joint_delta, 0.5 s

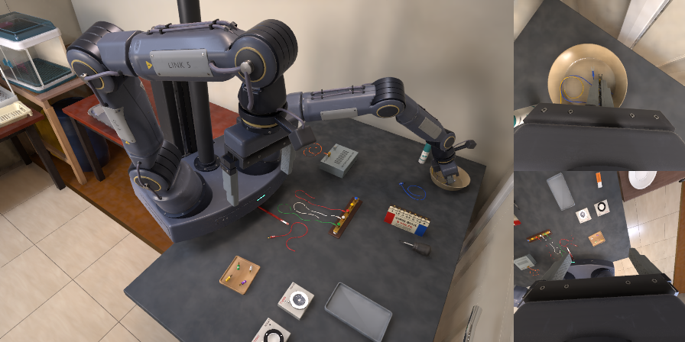R joints -37 15 -12 70 -15 103 22, 415 -149 486, 0 0 -100, 0 -100 0, 110. L joints 31 63 -43 57 45 25 -30, 501 716 28, 31 39 -87, 71 -70 -6, 2. Torso joints 584. Base. Camera 723 -421 882, -56 48 -67, 64 77 1

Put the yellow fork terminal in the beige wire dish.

R500501500497500502500500 L499499501503501499497498 T499 B500500500
